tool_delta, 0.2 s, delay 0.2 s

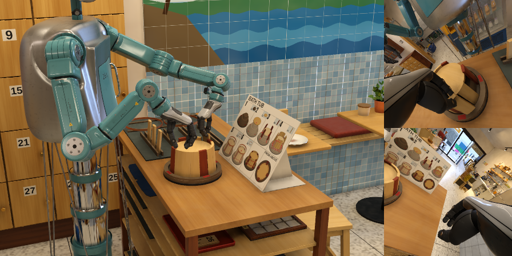R -44 601 1547, 0 100 1, 99 0 11, 19, tips 15 30 125, 21 64 126, 4 64 125. L 49 715 1966, 2 100 4, 61 -5 79, 6, tips 15 -36 125, 21 -57 125, 4 -57 125. Base. Camera 864, 0 33 94, 100 1 0

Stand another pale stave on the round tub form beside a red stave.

R500500500500500500501t500500500i500500500m500500500 L500488513499499499494t501485495i499510497m500505498 B500500500
